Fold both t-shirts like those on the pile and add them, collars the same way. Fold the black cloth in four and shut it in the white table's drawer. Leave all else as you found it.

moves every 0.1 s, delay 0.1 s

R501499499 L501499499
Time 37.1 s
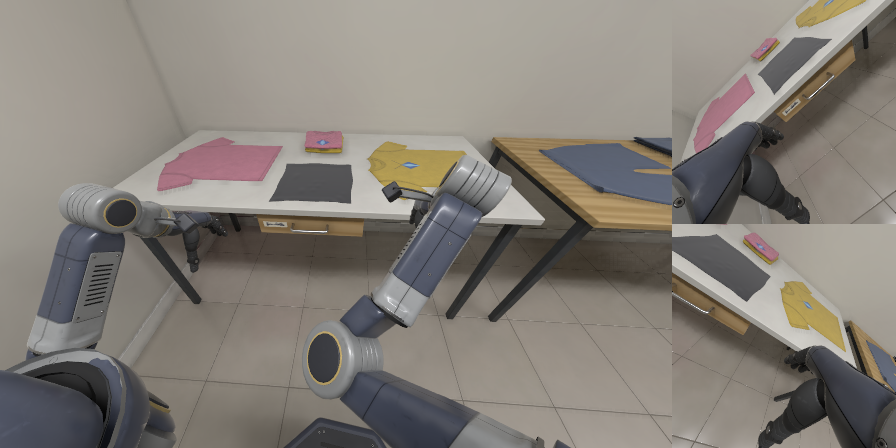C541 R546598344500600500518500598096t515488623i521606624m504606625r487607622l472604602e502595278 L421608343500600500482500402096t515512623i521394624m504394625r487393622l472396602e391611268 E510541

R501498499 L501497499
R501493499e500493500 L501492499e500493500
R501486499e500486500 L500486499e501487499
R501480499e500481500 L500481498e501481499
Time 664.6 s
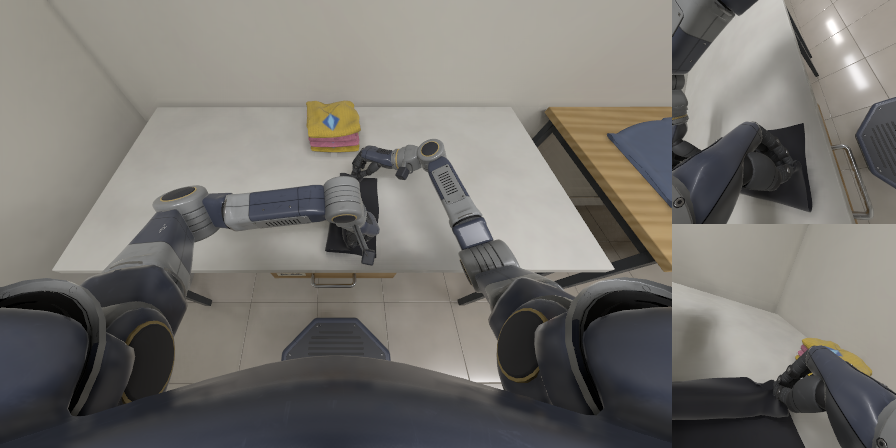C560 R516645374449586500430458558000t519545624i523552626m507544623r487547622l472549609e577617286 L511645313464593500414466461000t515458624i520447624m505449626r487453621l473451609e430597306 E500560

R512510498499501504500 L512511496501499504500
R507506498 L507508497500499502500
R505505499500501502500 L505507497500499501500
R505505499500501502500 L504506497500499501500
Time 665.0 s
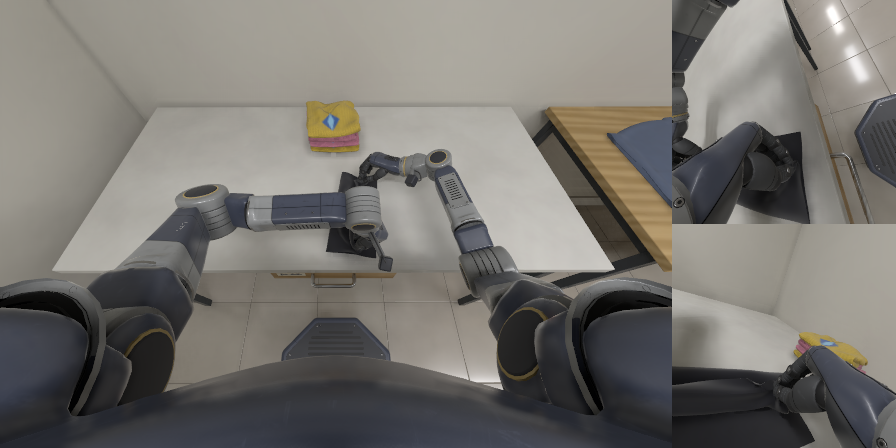C560 R520649373445584500432456559000t519545624i523552626m507544623r487547622l472549609e577618284 L515649312460592500416463459000t515458624i520447624m505449627r487452622l473451609e435598307 E500560

R505505499500501502500 L504506498500500501500
R504504499500500502500 L504506498500500501500
R502503499 L503504497
R500500500
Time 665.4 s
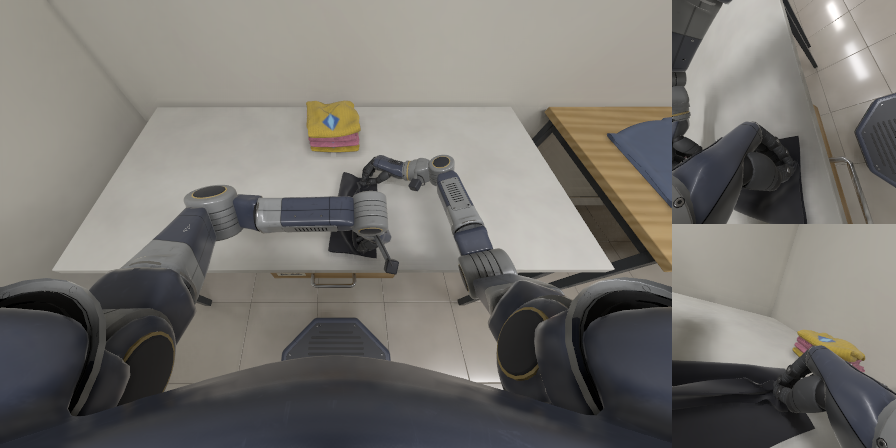C560 R522651373442582500434454560000t519545624i523552626m507544623r487547622l472549609e577619283 L517651312458591500417462459000t515457624i520447624m505448627r487452622l473451609e439598307 E500560

Re503497502 L499500498500500500500
hold
hold
hold
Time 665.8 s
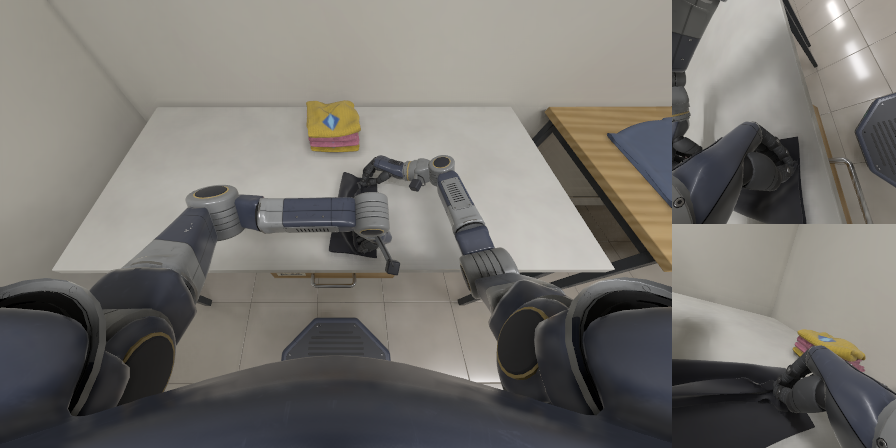C560 R522651373442582500434454559000t519545624i523552626m507544623r487547622l472549609e578619284 L518651312458591500417461459000t515457624i520447624m505448627r487452622l473451609e440598307 E500560

R489491501500500497500 L488492499499500498500
R479483503500500495500 L478484500499501497500
R474480503501500494500 L474481501499501496500e470495497
R474481503501500494500 L475482501499502496500e470494496
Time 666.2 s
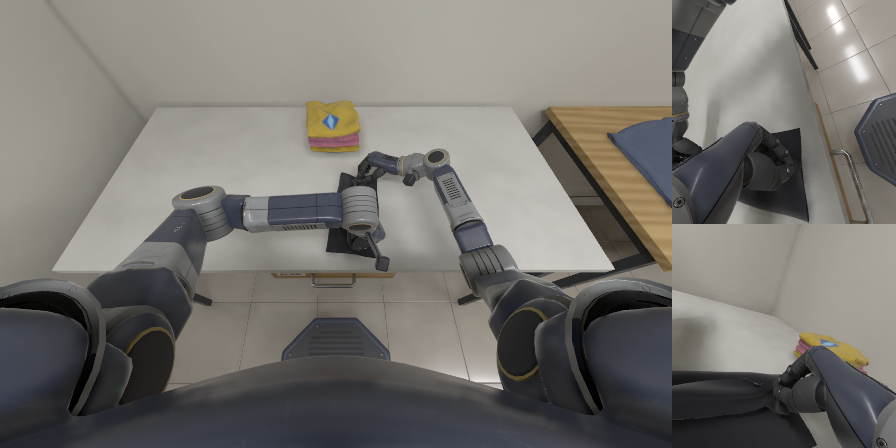C560 R517647374446584499432457559000t519545624i523552626m507544623r487547622l472549609e577618285 L512647312461592500416464460000t515457624i520447624m505448627r487452622l473451609e434598307 E500560

R476481504501500495500 L476482500499502496500
R476481503500500495500 L477482500499501497500
R476484503501499494500 L478485500499501497500
R477486503501499493500 L480488500499501497500
